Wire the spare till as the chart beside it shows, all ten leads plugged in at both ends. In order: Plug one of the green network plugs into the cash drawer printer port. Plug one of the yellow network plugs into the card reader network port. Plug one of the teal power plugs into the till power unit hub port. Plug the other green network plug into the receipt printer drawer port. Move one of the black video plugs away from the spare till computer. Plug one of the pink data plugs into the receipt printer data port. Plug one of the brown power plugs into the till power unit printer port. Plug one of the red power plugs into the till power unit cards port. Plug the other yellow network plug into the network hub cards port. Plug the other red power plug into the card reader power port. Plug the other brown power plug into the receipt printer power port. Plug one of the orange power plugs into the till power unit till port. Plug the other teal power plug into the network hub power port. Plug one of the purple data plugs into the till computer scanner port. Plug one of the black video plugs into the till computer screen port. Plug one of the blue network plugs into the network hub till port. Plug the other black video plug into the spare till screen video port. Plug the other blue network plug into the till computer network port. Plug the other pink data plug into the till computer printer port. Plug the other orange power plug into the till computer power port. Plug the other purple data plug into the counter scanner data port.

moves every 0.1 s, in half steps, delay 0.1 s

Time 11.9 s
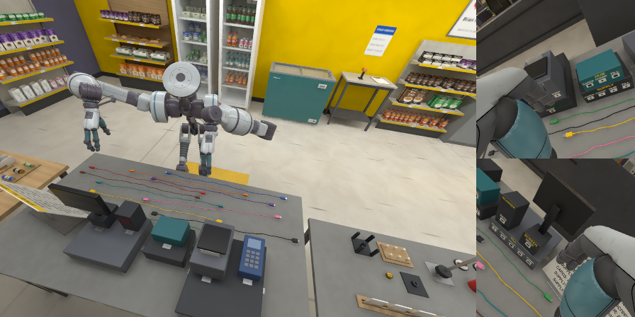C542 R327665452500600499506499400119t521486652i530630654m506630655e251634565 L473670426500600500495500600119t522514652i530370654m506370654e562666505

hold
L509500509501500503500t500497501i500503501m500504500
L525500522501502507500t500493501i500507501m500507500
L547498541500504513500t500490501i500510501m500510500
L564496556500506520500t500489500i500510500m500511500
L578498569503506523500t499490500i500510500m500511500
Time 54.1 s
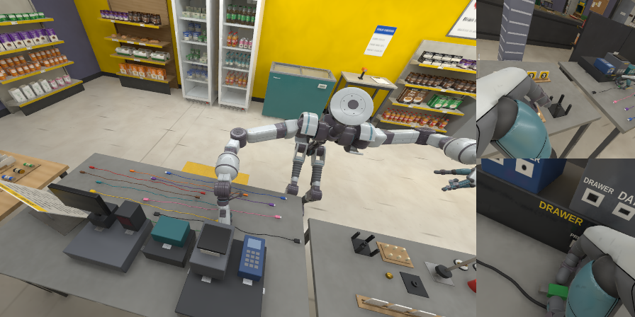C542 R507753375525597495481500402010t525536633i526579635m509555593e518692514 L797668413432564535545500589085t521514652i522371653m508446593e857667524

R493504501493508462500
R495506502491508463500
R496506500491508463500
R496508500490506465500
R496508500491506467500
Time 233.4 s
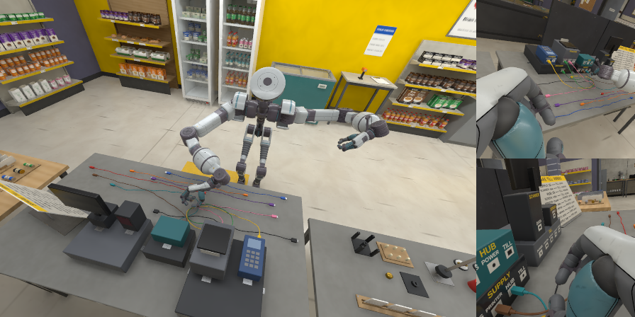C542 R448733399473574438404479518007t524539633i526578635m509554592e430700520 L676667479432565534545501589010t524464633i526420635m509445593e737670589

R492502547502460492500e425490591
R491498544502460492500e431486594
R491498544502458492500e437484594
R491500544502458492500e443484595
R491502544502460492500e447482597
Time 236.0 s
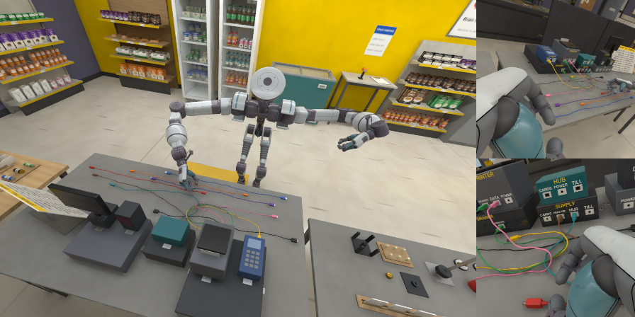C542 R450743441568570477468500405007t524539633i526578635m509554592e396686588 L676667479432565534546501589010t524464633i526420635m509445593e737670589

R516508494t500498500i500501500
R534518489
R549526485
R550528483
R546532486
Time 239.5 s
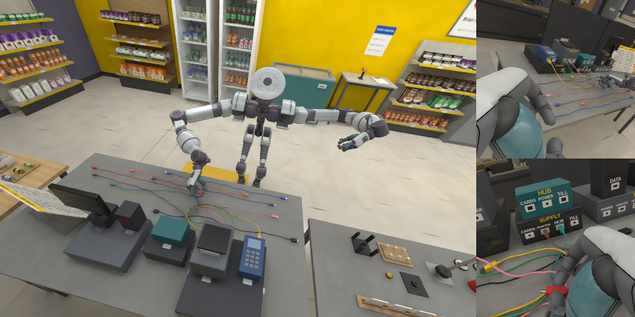C542 R462740420542575449426496433000t525543634i528571636m509556578e402695565 L676667479432565534546500589010t524464633i526420635m509445593e737670589

R502490457499542511500
R502494457499542511500
R503494455500542509500e542514414
R504496453502542510500
R504494453502542510500
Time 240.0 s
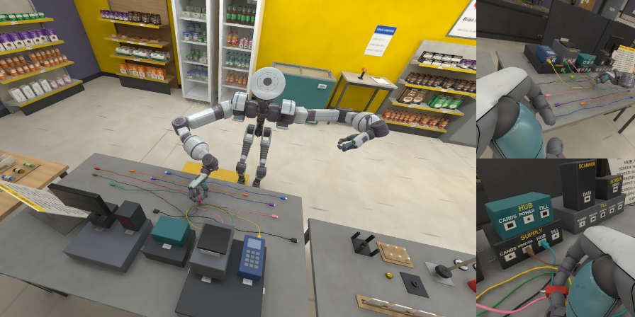C542 R461739410519577439409491459000t525543634i528571636m509556578e408699550 L676667479432565534546500589010t524464633i526420635m509445593e737670589

R504496453502542510500
R502496453501542512500
R502496453501542512500e570504409
R505496452500542509500e577500410
R505494452500542509500
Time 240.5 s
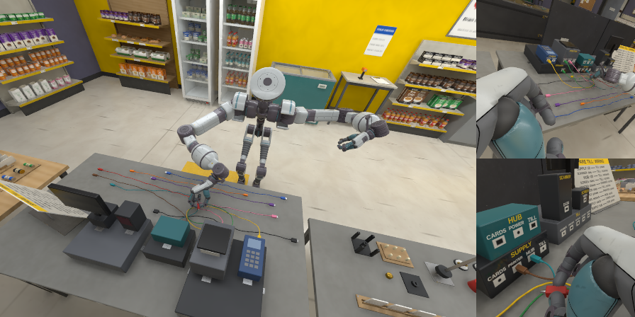C542 R459738398492578438402484493000t525543634i528571636m509556578e423702528 L676667479432565534546500589010t524464633i526420635m509445593e737671589

R505496452502540510500
R503500451502540510500
R502506448502540510500
R499522449500534509500e595502432
R498538451501524507500e584506446
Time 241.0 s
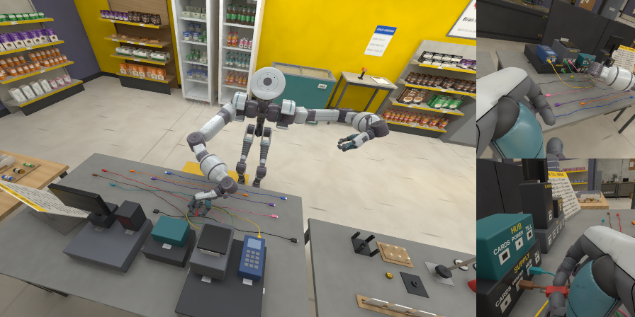C542 R459738386467577446406478526000t525543634i528571636m509556578e444703508 L676667479432565534546500589010t524464633i526420635m509445593e737670589

R495548458500514504500e565514464
R494548464e548516478
R492534470
R494518471
R498508479
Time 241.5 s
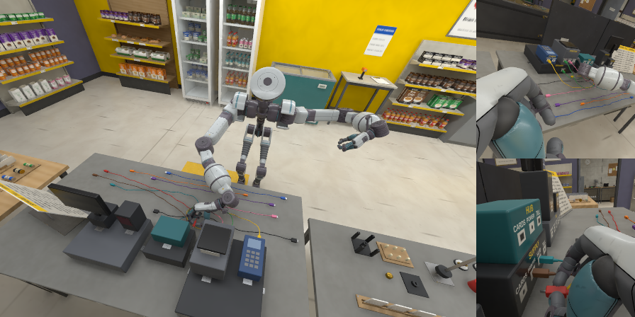C542 R456748376460576449409475534000t525543634i528571636m509556578e461705498 L676667479432565534546500589010t524464633i526420635m509445593e737670589

hold
hold
hold
R497500497498502499500
R495502491498504499500
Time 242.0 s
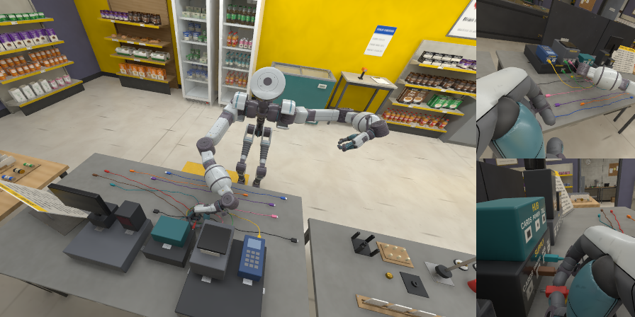C542 R457748374460576449409475534000t525543634i528571636m509556578e462705498 L676667479432565534546501589010t524464633i526420635m509445593e737670589

R495502487497504501500
R497500483
R498498486
R497498488
R498500490
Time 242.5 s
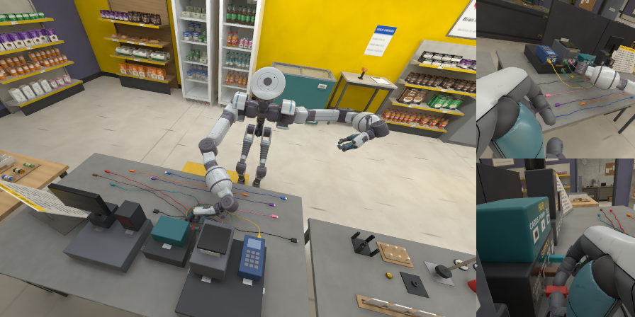C542 R455748371459576449410476537000t525543634i528571636m509556578e466705496 L676667479432565534546501589010t524464633i526420635m509445593e737670589

R500500491
R497500492
hold
hold
hold
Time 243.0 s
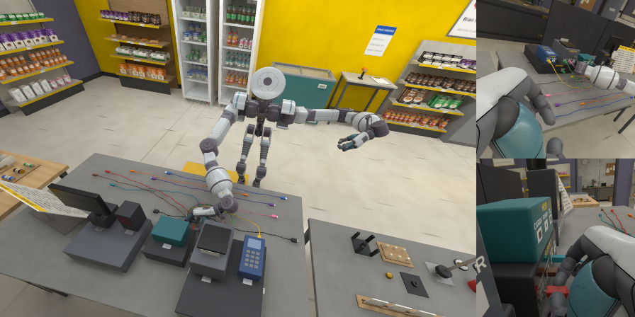C542 R455748370459575449410476536000t524543634i528571636m509556578e468705495 L676667479432565534546501589010t524464633i526420635m509445593e737670589

hold
R498500495
R498500490
R498500486
R498500486
R496502485
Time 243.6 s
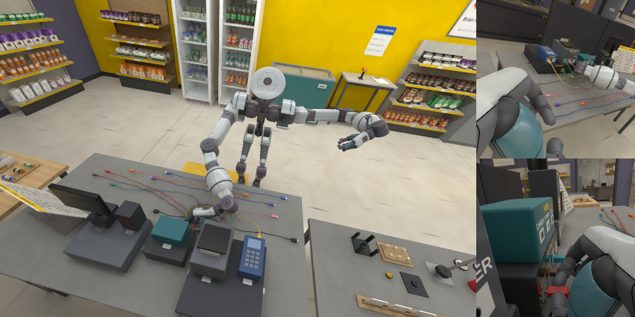C542 R455748369459575449410476537000t522544633i528571636m509556578e469705494 L676667480432565534546501589010t524464633i526420635m509445593e737670589

R497504483
R498504481
R498506481
hold
R498504490
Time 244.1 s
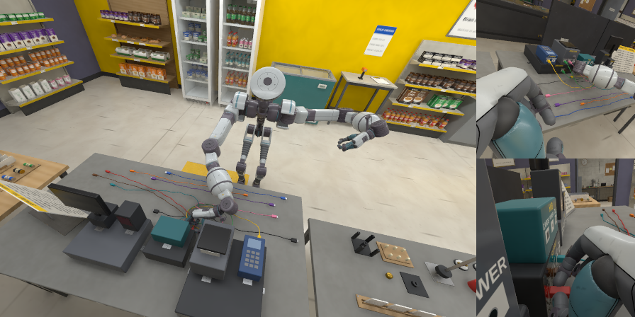C542 R455748367458575449410476537000t520544633i528571637m509556578e472704493 L676667480432565534546501589010t524464633i526420635m509445593e737670589

R497504492
R497502497
R499502502
R500502504
R500502504
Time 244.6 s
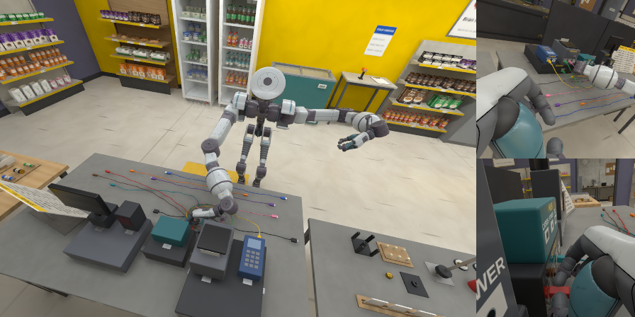C542 R455748367459575448410476537000t521544633i528571637m509556578e471705494 L676667479432565534545501589010t524464633i526420635m509445593e737670589

hold
hold
Rt503513494i502487493
R504502502t499500500i500499500
Rt500499500i500501500
hold
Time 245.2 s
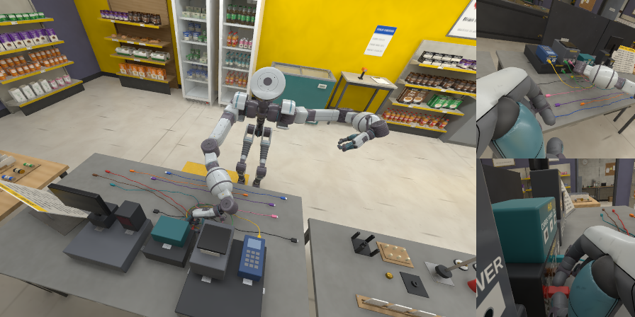C542 R455748368459575449410476537001t521543633i528572637m509556578e471705494 L676667479432565534546501589010t524464633i526420635m509445593e737670589

Rt500499499i500501499
R500500500t500499500
R501488503t500495500i499505499m500500501e492488498
R504474506t501494500i498507499m500499506
R511460514501496498500t502496500i498506499m500500507
R518458524500492496500t502500500i499501499m500500507
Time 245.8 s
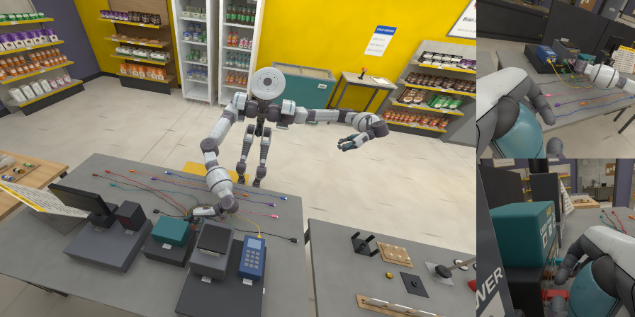C542 R456745369459575449410476536009t522537633i527578636m509555582e469703494 L676667479432565534546501589010t524464633i526420635m509445593e737670589

R517468525498480495500m500500507
R516482523499470493500t501502500m500499506
R511492520498464490500i500499500m500499505e414498548
R510492516498462490500
R510492516498460490500
